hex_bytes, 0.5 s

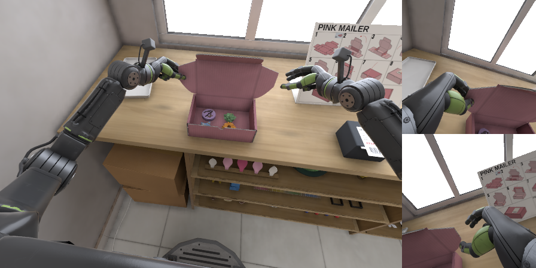R 288 396 517, -68 58 45, 54 -2 84, 42, tips 15 19 124, 24 76 125, 6 75 126, -10 40 66, -22 38 59. L -65 414 572, 80 58 17, 20 1 -98, 0, tips 13 -42 123, 22 -53 124, 4 -55 125, -10 -43 56, -22 -42 51. Base. Head 8 53. Camera 1373, 0 80 60, 100 0 0

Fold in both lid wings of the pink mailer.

82D7D389784481B7E5A8B7FF8468008007C18007FF7BC801800800800800800800800800800800800800FFF800800800800800800800800800800800800800800800800800800800800
